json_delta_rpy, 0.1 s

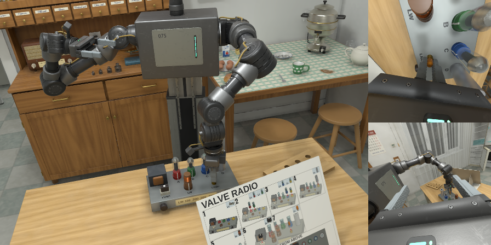R 335 -255 523, 22 97 -7, 97 -22 -2, 110. L 568 136 82, 0 0 -100, -99 13 0, 14. Base. Camera 1503 130 912, -85 -8 -53, -5 100 -7

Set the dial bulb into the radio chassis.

{"left": {"rotation": {"roll": 0.0, "pitch": 0.0, "yaw": -12.1}, "grip": 0.10}}
